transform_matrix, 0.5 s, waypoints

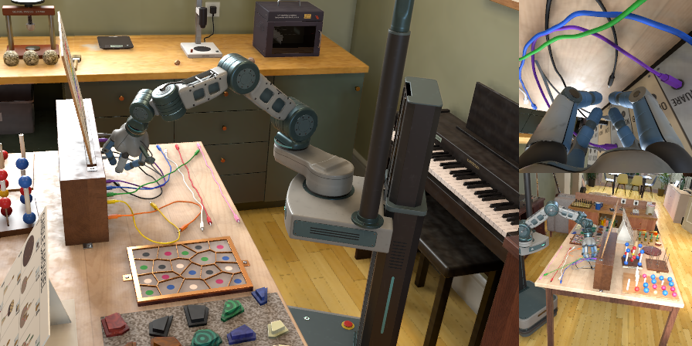R 684 83 75, 41 -29 -87, 91 23 35, 22, tips 0 -21 158, 21 0 157, 0 21 157, -21 0 158. Base. Camera 37 1670 925, 12 -88 -45, -98 -17 7
matrix: -0.093 0.908 0.409 0.684 0.930 0.226 -0.290 0.083 -0.356 0.354 -0.865 0.075; gripper: 0.022; thumb: 0.000 -0.021 0.158; index: 0.021 0.000 0.157; middle: 0.000 0.021 0.157; ring: -0.021 0.000 0.158
base: 0.000 0.000 0.000

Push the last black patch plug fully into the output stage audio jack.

matrix: -0.031 0.877 0.479 0.694 0.975 0.132 -0.178 0.085 -0.219 0.461 -0.860 0.043; gripper: 0.023; index: 0.021 0.000 0.158; middle: 0.000 0.021 0.158
